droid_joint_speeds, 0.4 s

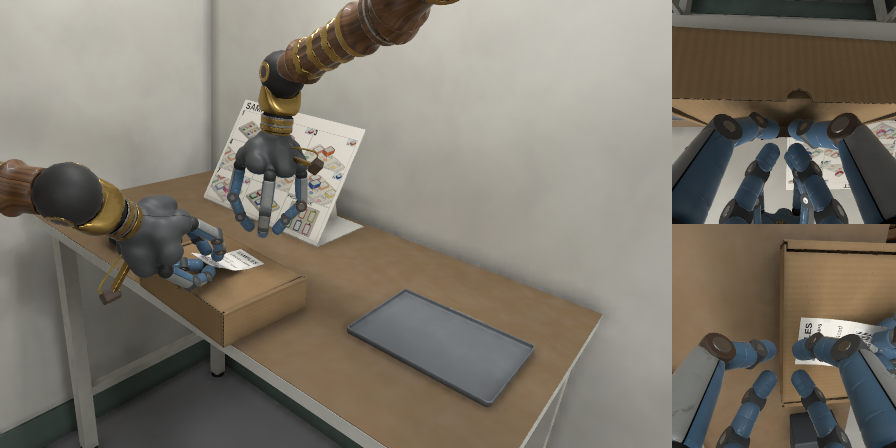R joints 32 73 -114 84 81 -66 -60, 663 -130 927, -10 4 -99, -43 90 8, 32, tips 0 -26 179, 26 0 179, 0 26 179, -26 0 178. L joints 64 23 -134 106 -31 -64 24, 529 -86 898, 76 -20 -61, -23 80 -56, 21, tips 0 20 179, 21 0 179, 0 -20 179, -20 -1 179. Torso joints 560. Base. Camera -150 -555 1319, 87 30 -38, 36 -93 9

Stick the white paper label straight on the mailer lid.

[0.00, 0.00, 0.00, 0.00, 0.00, 0.00, 0.00, 0.84, 0.000, 0.000, 0.000, 0.000, 0.000, 0.000, 0.000, 0.000, 0.000, 0.000, 0.000, 0.000, 0.01, 0.15, -0.08, 0.00, -0.11, 0.20, 0.12, 0.89, 0.000, 0.000, 0.000, 0.000, 0.000, 0.000, 0.000, 0.000, 0.000, 0.000, 0.000, 0.000, 0.000, 0.000, 0.000, 0.000]
